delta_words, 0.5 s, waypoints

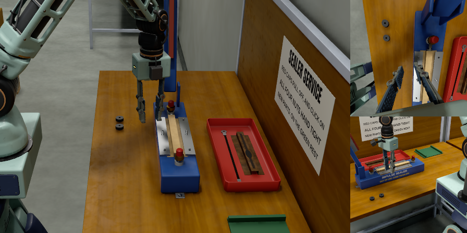R -43 700 1321, 0 100 -1, 93 0 36, 36. Base. Camera 806, 2 47 88, 100 -4 0

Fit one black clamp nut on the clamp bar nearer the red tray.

R left 100 down 44 away 136 ccw 33 close 1
